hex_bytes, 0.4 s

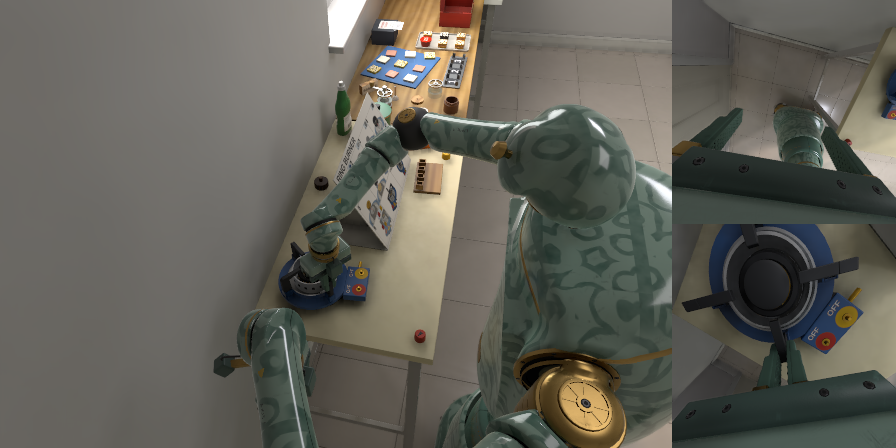R -91 1016 736, -1 100 0, 81 1 58, 9. L -129 814 354, 0 100 0, 25 0 97, 110. Base. Camera 1102, -5 74 67, 100 7 0

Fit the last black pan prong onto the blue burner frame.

7FA7FE85180D7F880DCC6800800800800800800000800800800
